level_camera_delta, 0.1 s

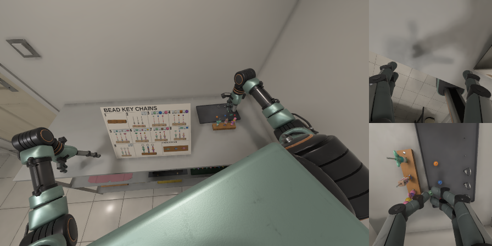R 286 581 514, 1 100 0, 1 0 100, 1, tips 0 -10 146, 12 10 147, -12 6 146. L -512 610 198, 0 100 0, 90 0 44, 126, tips 0 75 145, 12 -74 147, -12 -74 147. Base. Camera 1486, 0 81 58, 100 0 0

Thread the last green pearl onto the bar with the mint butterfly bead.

R460473471500479501499t500502499i500497499m500499500 L500500500 B500500500
